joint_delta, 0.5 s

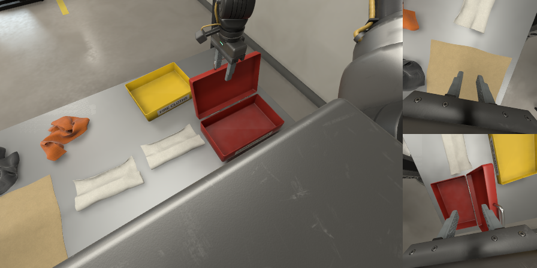R joints 115 49 -119 114 -72 11 64, 479 -344 311, 3 4 -100, 100 -2 2, 54. L joints 98 66 -123 104 -60 4 36, 438 456 174, 1 -14 -99, -100 0 -1, 31. Torso joints 863. Base. Head -31 61. Camera 105 -34 741, 42 -25 -87, -52 -86 0

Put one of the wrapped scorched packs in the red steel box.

R429429524600560427671507 L500500500499500500499500 B500500500
